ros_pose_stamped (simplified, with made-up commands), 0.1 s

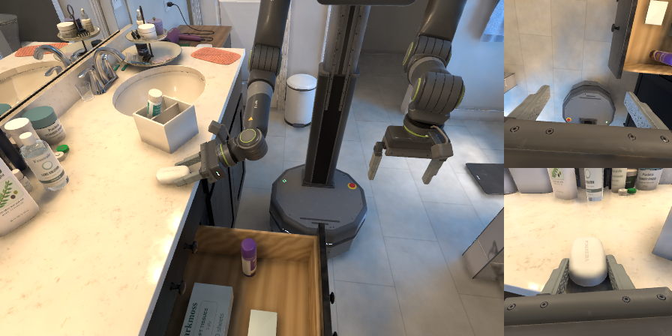R 581 -473 406, 26 -90 -35, -96 -28 0, 53. L 596 60 469, -1 0 -100, 0 -100 0, 110. Camera 1116 -206 943, -73 -10 -68, -12 99 -2
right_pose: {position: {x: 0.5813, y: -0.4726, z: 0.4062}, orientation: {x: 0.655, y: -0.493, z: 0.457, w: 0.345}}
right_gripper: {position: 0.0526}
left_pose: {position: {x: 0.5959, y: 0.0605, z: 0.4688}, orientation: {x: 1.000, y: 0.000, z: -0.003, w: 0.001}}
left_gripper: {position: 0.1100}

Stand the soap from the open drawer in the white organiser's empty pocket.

right_pose: {position: {x: 0.5812, y: -0.4721, z: 0.4128}, orientation: {x: 0.656, y: -0.493, z: 0.456, w: 0.345}}
right_gripper: {position: 0.0428}
